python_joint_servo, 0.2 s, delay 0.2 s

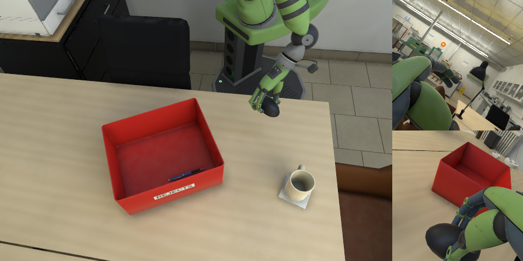R joints 20 15 5 127 101 -58 -34, 468 -486 179, 11 -1 -99, -18 -98 -1, 57, tips 15 5 146, 23 77 144, 6 78 144. L joints 2 20 -10 137 -69 -73 76, 515 84 371, 5 -98 -18, -92 2 -40, 118, tips 15 27 141, 23 -110 144, 6 -110 144. Torso joints 460. Camera 837 -1009 978, -46 27 -84, 58 81 -6
right.servo_j([0.355, 0.268, 0.089, 2.212, 1.767, -1.005, -0.594])
right.gripper.move(0.057)
right.move_thumb(0.015, 0.005, 0.146)
right.move_index(0.023, 0.077, 0.144)
right.move_middle(0.006, 0.078, 0.144)
left.servo_j([0.028, 0.346, -0.178, 2.385, -1.207, -1.281, 1.334])
left.gripper.move(0.118)
left.move_thumb(0.015, 0.027, 0.141)
left.move_index(0.023, -0.110, 0.144)
left.move_middle(0.006, -0.110, 0.144)
torso.move(0.460)

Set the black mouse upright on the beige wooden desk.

right.servo_j([0.290, 0.519, 0.137, 2.226, 1.633, -1.038, -0.298])
right.gripper.move(0.043)
right.move_thumb(0.018, 0.040, 0.147)
right.move_index(0.021, 0.052, 0.137)
right.move_middle(0.006, 0.064, 0.140)
